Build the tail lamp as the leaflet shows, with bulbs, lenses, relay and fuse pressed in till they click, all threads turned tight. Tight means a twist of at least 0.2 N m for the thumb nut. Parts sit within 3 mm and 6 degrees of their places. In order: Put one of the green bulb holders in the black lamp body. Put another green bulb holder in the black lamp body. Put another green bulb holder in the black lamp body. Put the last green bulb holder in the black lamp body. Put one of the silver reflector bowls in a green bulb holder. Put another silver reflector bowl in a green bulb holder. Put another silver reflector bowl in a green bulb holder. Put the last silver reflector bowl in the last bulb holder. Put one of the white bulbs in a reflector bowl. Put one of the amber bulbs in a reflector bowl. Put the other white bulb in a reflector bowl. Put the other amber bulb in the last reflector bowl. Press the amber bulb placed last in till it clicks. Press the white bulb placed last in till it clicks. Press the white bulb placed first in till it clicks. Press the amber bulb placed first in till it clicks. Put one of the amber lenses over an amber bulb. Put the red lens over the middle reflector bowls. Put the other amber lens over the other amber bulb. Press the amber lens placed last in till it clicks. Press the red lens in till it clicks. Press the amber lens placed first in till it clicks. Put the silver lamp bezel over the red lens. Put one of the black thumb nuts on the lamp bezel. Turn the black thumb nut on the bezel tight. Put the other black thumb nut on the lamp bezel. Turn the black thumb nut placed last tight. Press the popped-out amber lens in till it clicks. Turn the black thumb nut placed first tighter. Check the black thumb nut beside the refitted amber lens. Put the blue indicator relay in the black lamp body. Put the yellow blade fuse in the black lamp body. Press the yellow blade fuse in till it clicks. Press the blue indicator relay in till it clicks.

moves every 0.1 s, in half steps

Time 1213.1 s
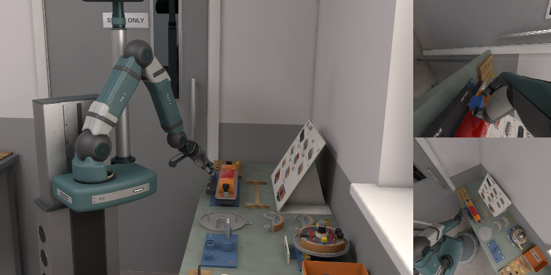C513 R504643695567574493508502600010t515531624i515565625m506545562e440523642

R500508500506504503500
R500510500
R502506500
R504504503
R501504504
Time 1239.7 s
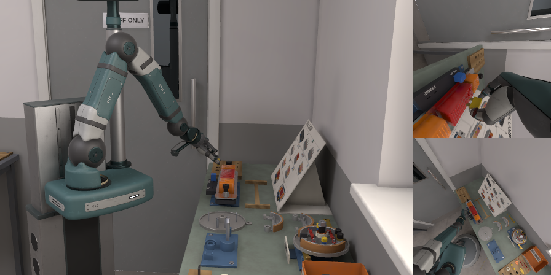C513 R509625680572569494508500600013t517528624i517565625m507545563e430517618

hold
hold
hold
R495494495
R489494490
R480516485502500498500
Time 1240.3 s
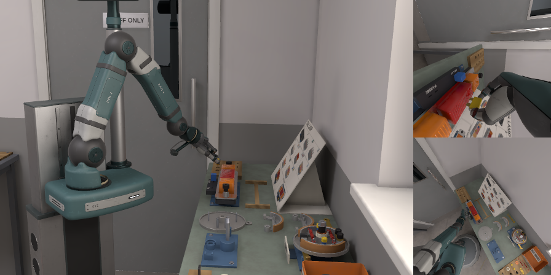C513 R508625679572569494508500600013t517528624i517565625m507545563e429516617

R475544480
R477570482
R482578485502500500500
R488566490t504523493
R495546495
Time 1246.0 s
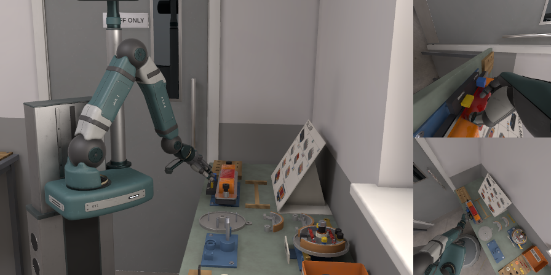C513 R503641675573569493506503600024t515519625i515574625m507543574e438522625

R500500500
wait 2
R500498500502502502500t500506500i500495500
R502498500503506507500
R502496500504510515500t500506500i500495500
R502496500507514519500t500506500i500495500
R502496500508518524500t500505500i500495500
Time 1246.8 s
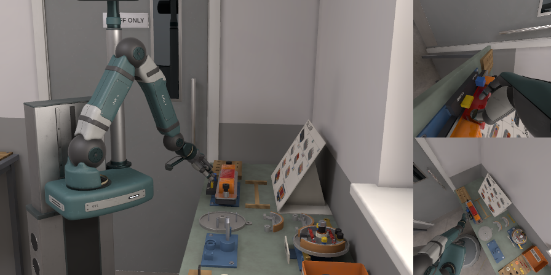C513 R503641675565575491513501599015t515526625i515569625m507543574e437521623

R502496500510522526500t500505500i500495500
R504496499510522526500t500505500i500495500
R504496499508524526500t500505500i500495500
R504496499508524526500t500505500i501495500
R502496500508524526500t500506500i501495500
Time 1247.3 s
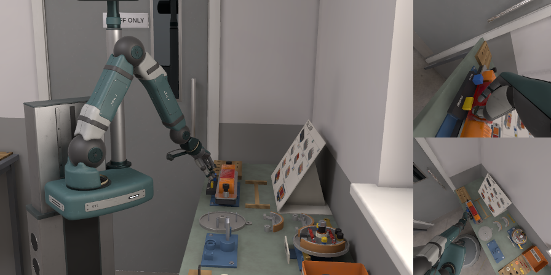C513 R503640675544589486533498594004t515534625i515561626m507543574e436520622

R502496500507522521500i501495500
R504496501505520519500t500509497i501492497
R502498498504514513500t500502499i500498499
R500498500503510509500t500499500i500500501
hold
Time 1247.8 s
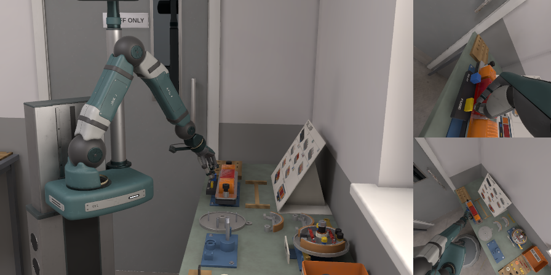C513 R503640675527595485547500588000t515540624i516556625m507543574e436520621

Ri500500501
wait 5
R500502500
hold
R500500500
hold
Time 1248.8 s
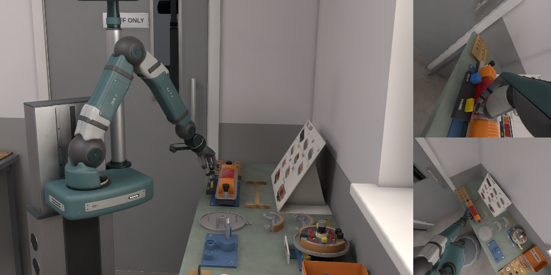C513 R503640675527595485548500588000t515538624i516556626m507543574e436520621

R500500500
R500512500
R500524500
R498530500
R498528500
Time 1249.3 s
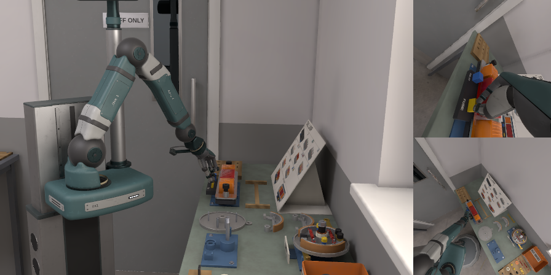C513 R503643675528595486548499588000t515538624i516556626m507543574e438521623

R496536497
R498538498
R498536498i500502500
Ri500503501
hold
R498536498497500504500i500504501
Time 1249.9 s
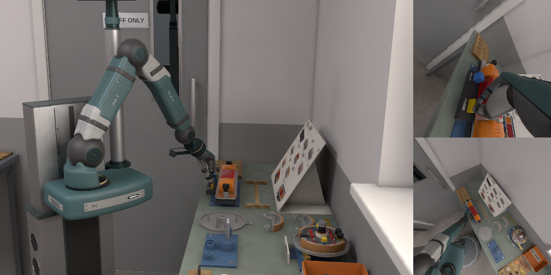C513 R503644675528595486548498588000t515537625i516554625m507543574e439522624

R498532498t500502500i499504501
R498518498i499505501
R498498500t500502500
R499480504
R502464514500498500500i499504501
R501468541500494500500t500499500i500499500
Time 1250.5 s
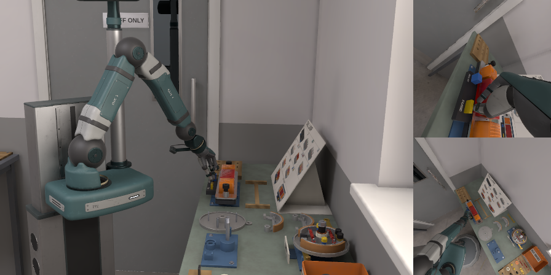C513 R503640676527595486547500588000t515539625i516558626m507543574e436520622

R505482568500490500500
R509492581500488500500
R505498578500488500500i500499500
R501512553500492500500i500499500
R499526528
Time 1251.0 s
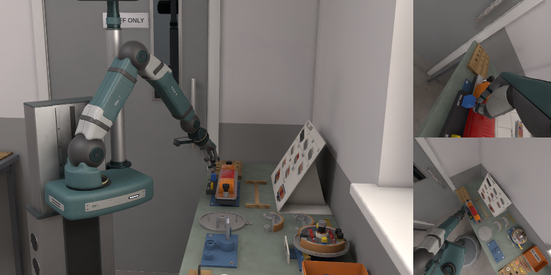C513 R505639693528595487539501592000t515538625i516557626m507543574e439524629

R498532512
R499532504
R496538497
R496546497
R496546497
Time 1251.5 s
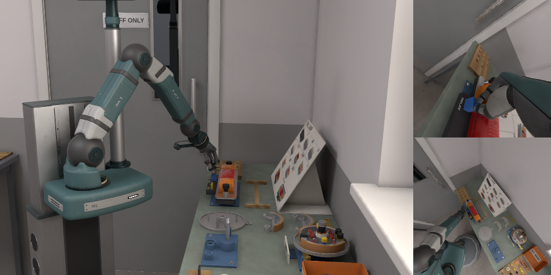C513 R505641695530595490539498592000t514538624i516556626m507543574e441526631

hold
hold
Rt502503499i499506502
Rt502505499i499508503
R492540497i499510503
R492544497t502506498i498511503
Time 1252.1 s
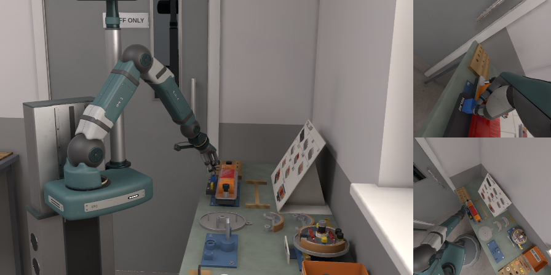C513 R506642696530595490539498592000t514534625i517550624m507543574e441526632

Rt502507498i498512503
Rt503508498i498513504
Ri498514504
Rt502508498i499507502
R494542497t502509497i499504501m500500499
R494532497t502503498i499508502
R492516497t501493499i498517503m499500500
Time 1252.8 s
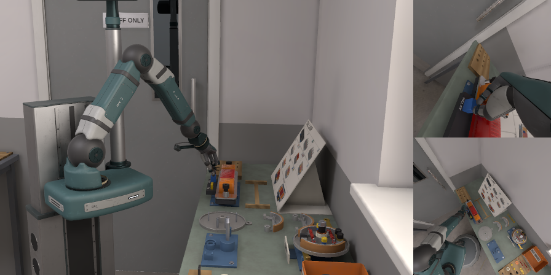C513 R506643695529595489539498592000t514534624i517552623m507543573e441526632

R492492497t501486500i498522503m500500501
R496466497t500485501i498523503m500500501
R500434500t500490500i499517501
R498414500500500500500i500505500
R496406499
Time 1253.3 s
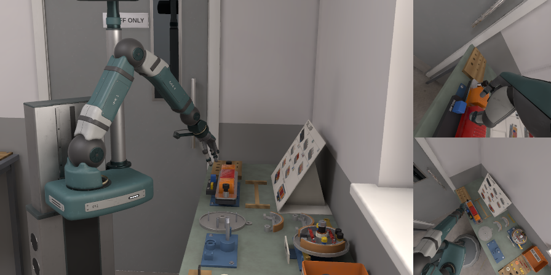C513 R504629695528595488539500592025t515520624i515576626m506543574e435521626

R494406501500498500500i500498500
R491414503
R491428503
R492450501500498500500
R494468501
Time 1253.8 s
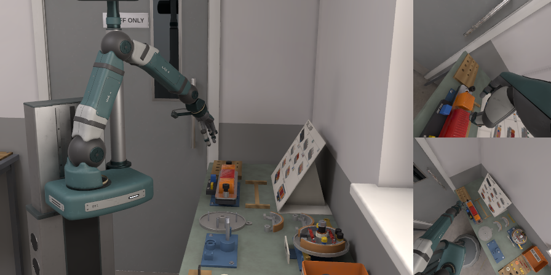C513 R502610696529595489537500593025t515520624i515575626m506543574e427516618

R496484501
hold
hold
hold
hold
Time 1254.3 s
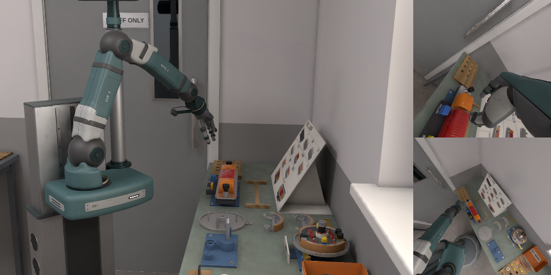C513 R502609696529595489537500593025t515520624i515575626m506543574e426515618

hold
hold
hold
hold
hold
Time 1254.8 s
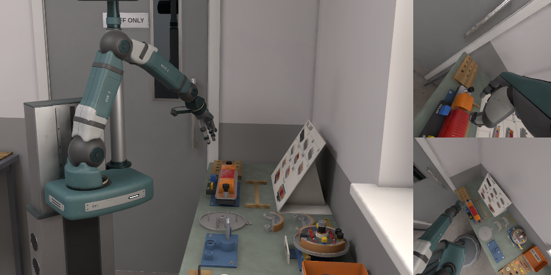C513 R502609696529595489537500593025t515520624i515575626m506543574e426515618

done
